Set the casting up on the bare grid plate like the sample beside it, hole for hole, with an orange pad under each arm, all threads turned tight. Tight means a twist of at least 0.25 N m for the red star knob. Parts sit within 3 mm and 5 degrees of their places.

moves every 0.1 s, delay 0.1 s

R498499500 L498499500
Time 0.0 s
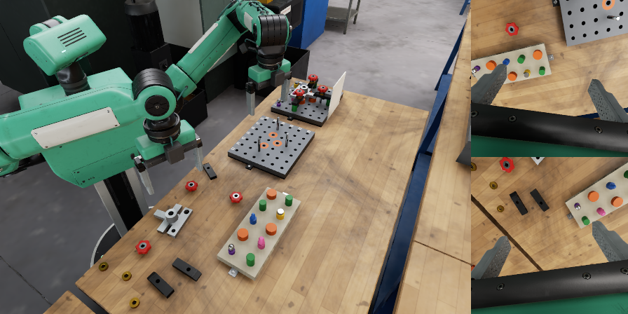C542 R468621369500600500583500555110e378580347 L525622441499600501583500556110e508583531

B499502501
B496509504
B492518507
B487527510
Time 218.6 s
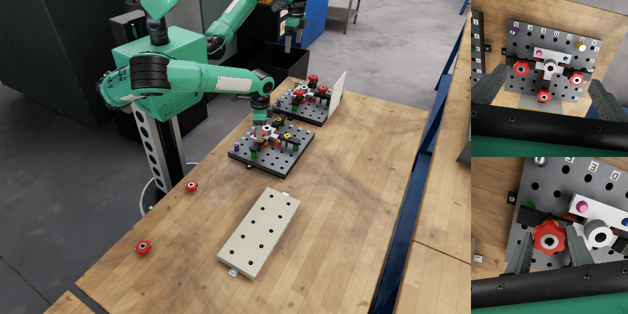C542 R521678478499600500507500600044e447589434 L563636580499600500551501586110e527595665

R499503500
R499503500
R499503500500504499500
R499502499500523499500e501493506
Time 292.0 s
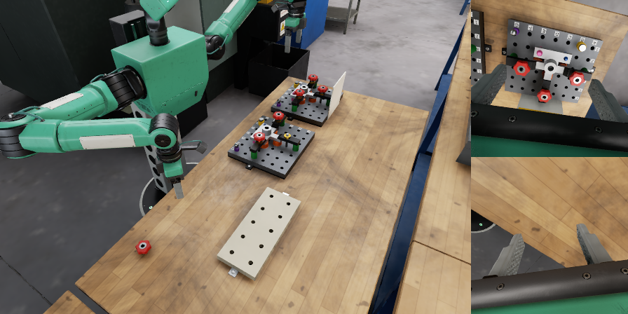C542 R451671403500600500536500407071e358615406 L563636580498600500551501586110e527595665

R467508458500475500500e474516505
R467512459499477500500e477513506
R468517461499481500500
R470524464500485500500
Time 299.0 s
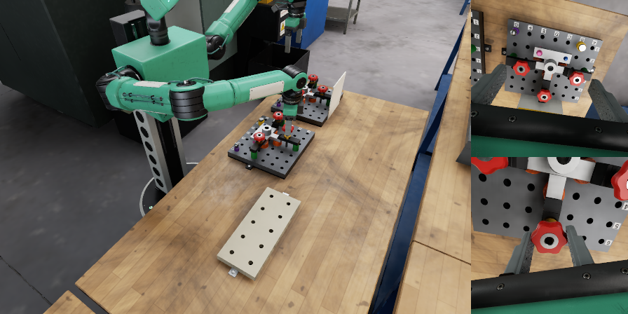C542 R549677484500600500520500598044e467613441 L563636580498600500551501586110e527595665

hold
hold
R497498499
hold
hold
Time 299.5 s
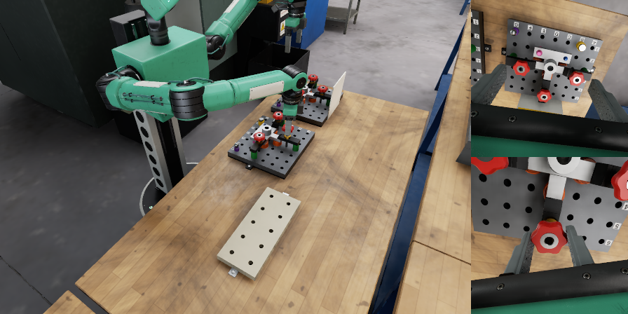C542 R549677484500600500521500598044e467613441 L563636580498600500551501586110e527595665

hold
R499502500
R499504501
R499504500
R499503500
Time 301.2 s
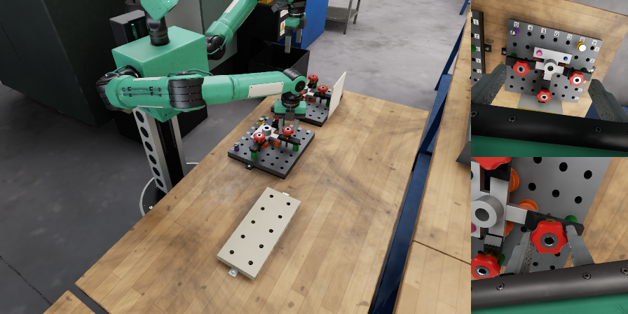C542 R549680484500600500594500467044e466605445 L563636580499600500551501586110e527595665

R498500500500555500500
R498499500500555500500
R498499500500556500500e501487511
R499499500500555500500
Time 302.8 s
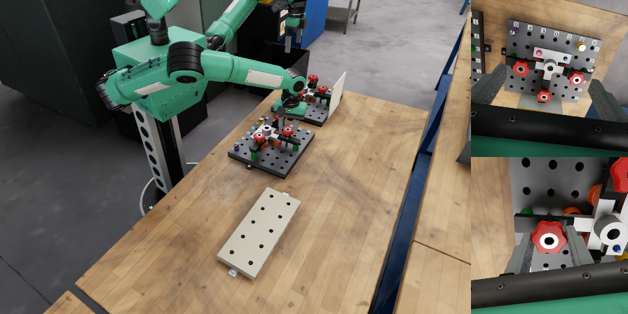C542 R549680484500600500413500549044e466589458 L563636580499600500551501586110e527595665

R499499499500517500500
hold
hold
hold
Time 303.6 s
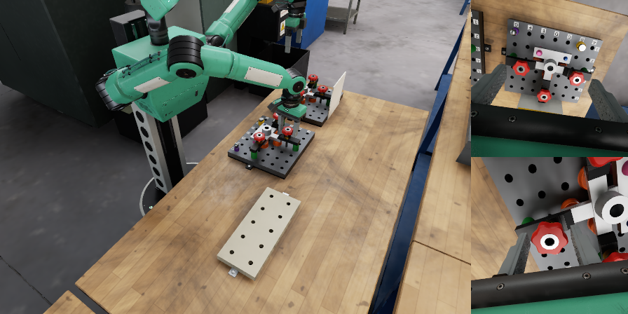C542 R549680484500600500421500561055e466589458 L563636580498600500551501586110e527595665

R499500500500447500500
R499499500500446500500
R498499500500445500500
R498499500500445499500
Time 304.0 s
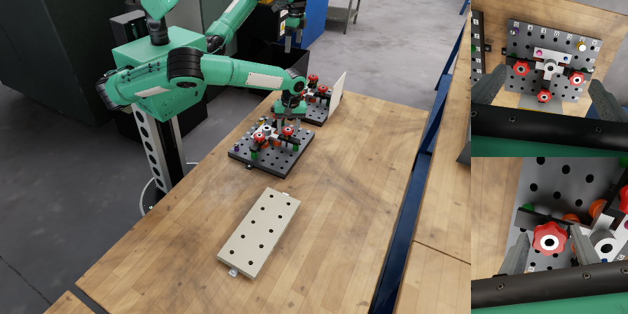C542 R549680484500600500401500486055e466596451 L563636580498600500551501586110e527595665

R498499500500446499500
R498499501500445500500
R499499500500445500500
R499499500500445500500e503513495
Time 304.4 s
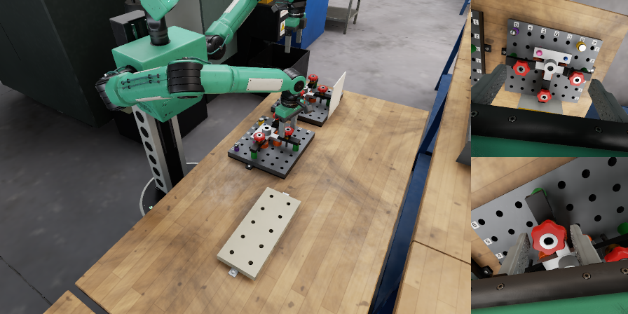C542 R549680484500600500444500417055e466602446 L563636580499600500551501586110e527595665

R499499500500445500500
R498499500500445500500
R498500500500445500500
R498499500500445499500
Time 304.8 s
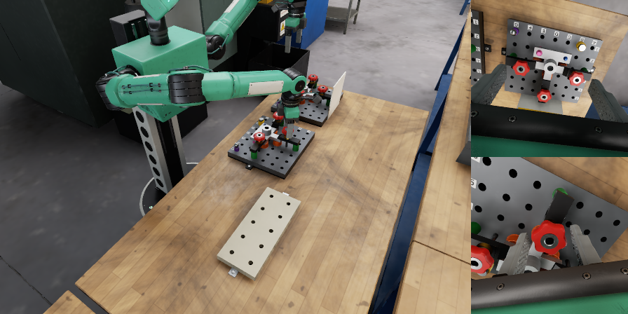C542 R549680484499600500524500403055e466607444 L563636580498600500551501586110e527595665

R499499500500446500500e502510498
R499499500500446500500
R499499501500445500500
R498500500500445500500
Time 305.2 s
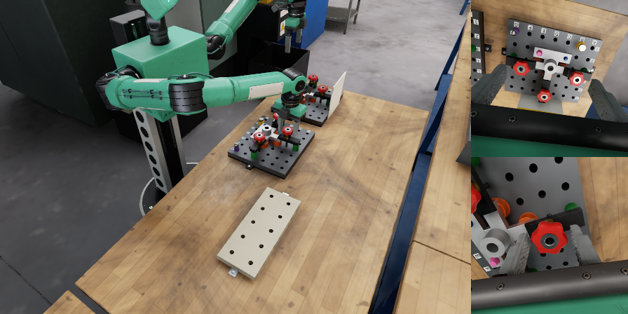C542 R549680484500600500588500453055e467612442 L563636580498600500551501586110e527595665

R498499499500445500500
R498499499500445500500e502508499
R499499500500445500500
R499499501500445500500
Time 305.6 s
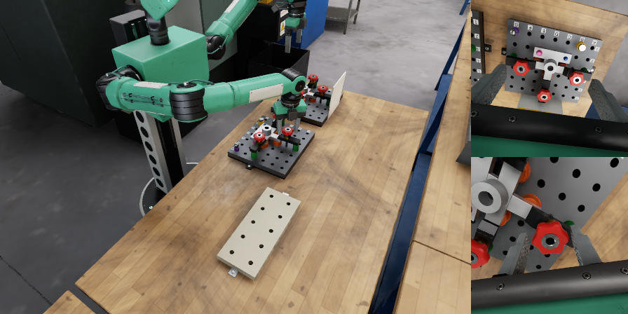C542 R549680484500600500594500534055e467615441 L563636580498600500551501586110e527595665

R498499500500446500500
R498499499500447500500
R499499499500457500500
R499499500500469500500
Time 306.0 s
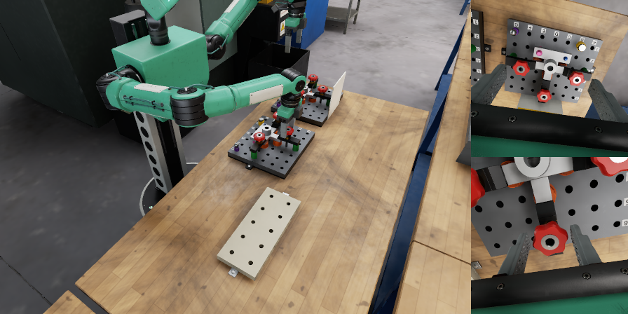C542 R549680484500600500541500591055e467619440 L563636580498600500551501586110e527595665

R498499501500483500500
R498499500
hold
R499499500500500500460
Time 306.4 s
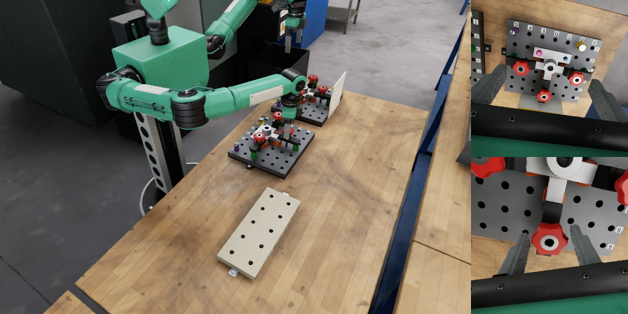C542 R549680484500600500521500598055e467620440 L563636580498600500551501586110e527595665

R499499500500500500460
R499499500500500499460
R499499500500500499490
R499499500500504500490e501497503
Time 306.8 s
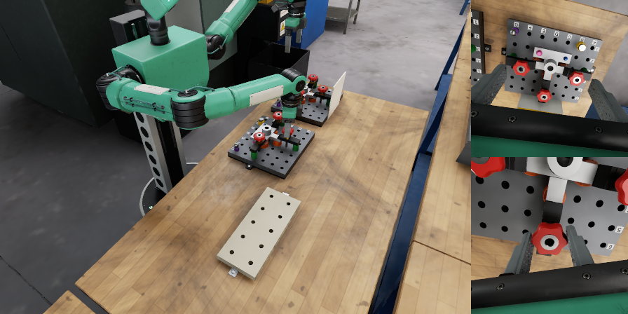C542 R549680484500600500520500598044e467620440 L563636580499600500551501586110e527595665

R499499500500524500490
R499499500500544500500
R499499500500553500500
R498499499500555500500
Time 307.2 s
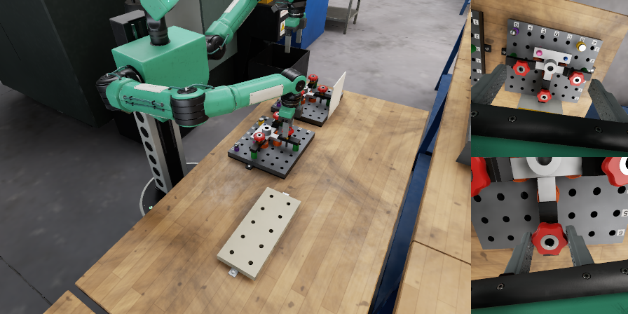C542 R549680484500600500561500579044e467617440 L563636580499600500551501586110e527595665

R498499499500555500500
R498499499500555500500e500491504
R498499499500555500500
R498499499500555500500
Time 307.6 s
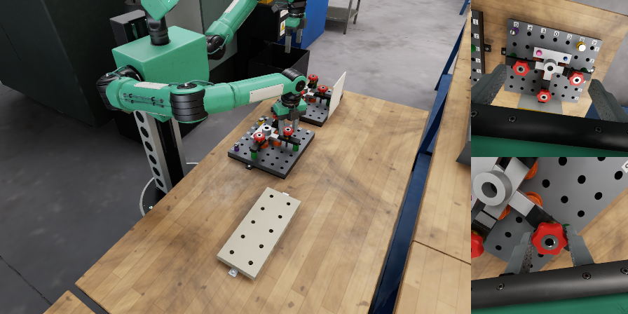C542 R549680484500600500600500508044e467613441 L563636580498600500551501586110e527595665

R498499499500555500500
R498498499500555500500
R498498499500554500500e501490506
R498498499500556500500
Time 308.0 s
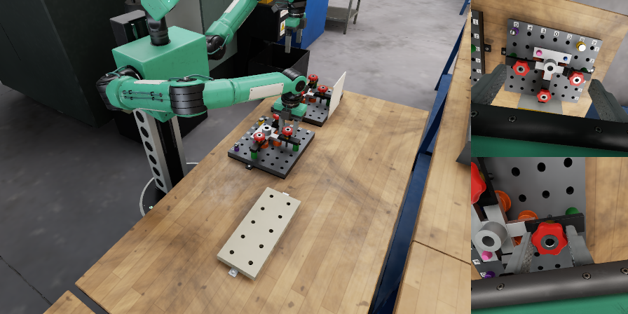C542 R549680484500600500573500431044e467609443 L563636580498600500551501586110e527595665

R497498499500555500500
R497498499500555500500
R497498500500554500500
R497498500500553500500e501488509
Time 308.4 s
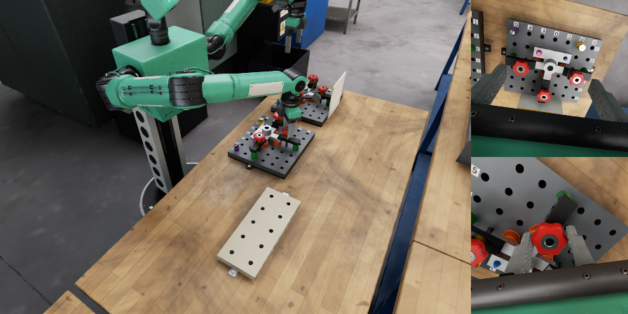C542 R549680484500600500497500400044e466605445 L563637580498600500551501586110e527595665

R497498500500551500500
R497498500500551500500
R497498500500551500500
R497498500500551500500
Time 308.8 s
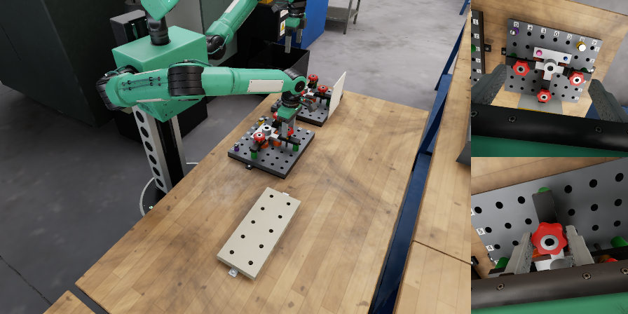C542 R549680484500600500428500431044e466600448 L563636580498600500551501586110e527595665

R498498500500551500500
R498498500500551500500e501487514
R498498500500551500500
R498498500500552500500
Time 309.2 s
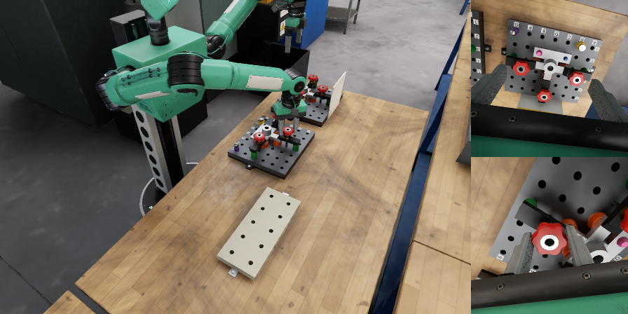C542 R549680484500600500400500502044e466594453 L563636580499600500551501586110e527595665

R498498500500551500500
R498498500500549500500
R498498500500539500500
R499498500500527500500
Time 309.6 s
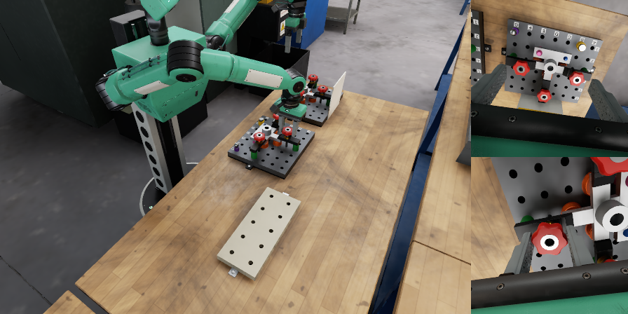C542 R549680484500600500428500569044e466589459 L563636580498600500551501586110e527595665

R499497500500515500500
hold
hold
R499498500500500500511
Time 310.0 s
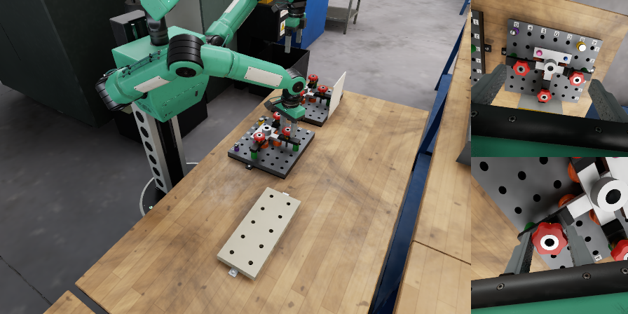C542 R549680484500600500442500582044e466588460 L563636580498600500551501586110e527595665

R499499500500496500500
R499499500500476500500
R498499500500456500500
R498499499500447500500
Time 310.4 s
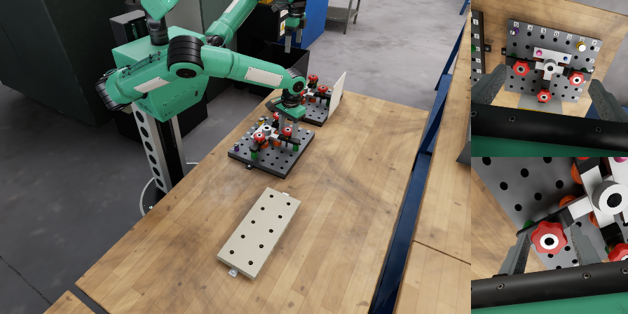C542 R549680484500600500424500565055e466590457 L563636580498600500551501586110e527595665

R498500500500445500500
R498500500500445500500
R498499500500445499500
R498499500500446499500e502513491
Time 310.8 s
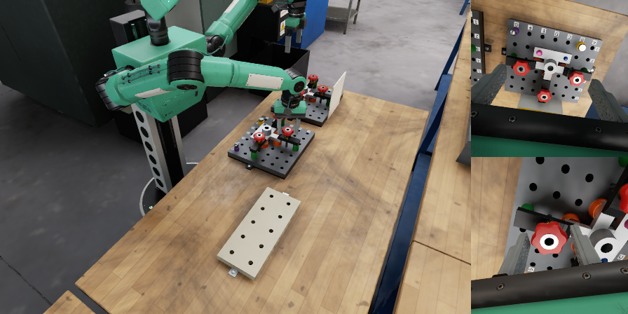C542 R549680484500600500401500487055e466597450 L563636580498600500551501586110e527595665

R499499500500445500500
R499499500500445500500
R499499500500445500500
R498499499500445500500
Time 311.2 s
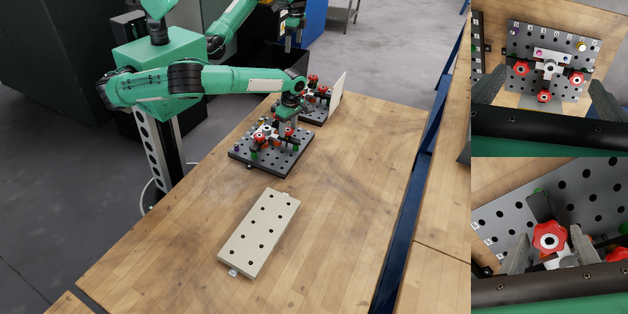C542 R549680484500600500443500418055e466603446 L563636580498600500551501586110e527595665

R498500500500445500500e502512495
R498499500500445499500
R498499500500446500500
R499499500500445500500
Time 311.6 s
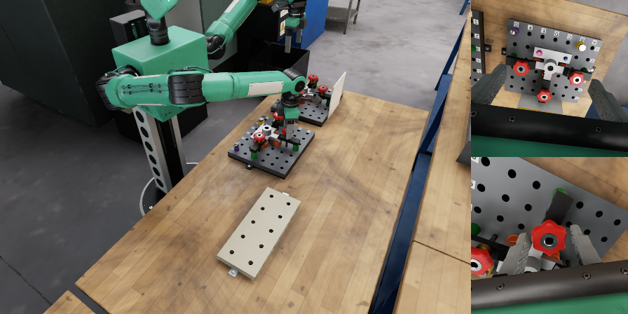C542 R549680484500600500523500403055e466607444 L563636580498600500551501586110e527595665

R499500500500445500500
R499499500500446500500
R498499500500446500500e502508499
R498499500500445500500
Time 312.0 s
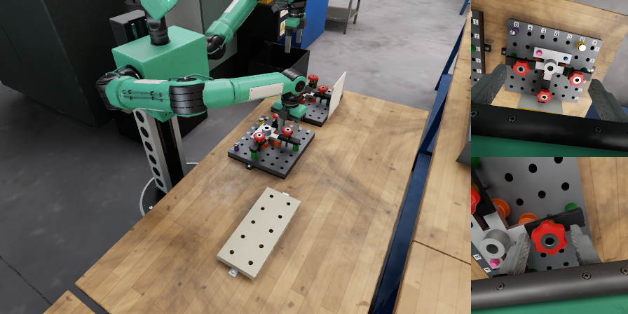C542 R549680484500600500587500451055e467612442 L563636580498600500551501586110e527595665

R499499500500445500500
R499499500500446500500
R498499500500445500500
R498499500500445500500
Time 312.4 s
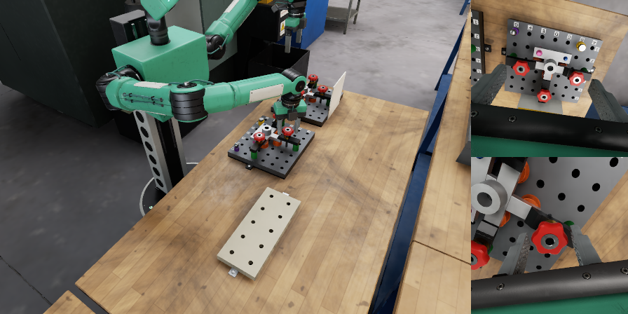C542 R549680484500600500594500533055e467616440 L563636580498600500551501586110e527595665

R498499500500447500500e501506500
R499499500500457500500
R499499500500469500500
R499499500500483500500
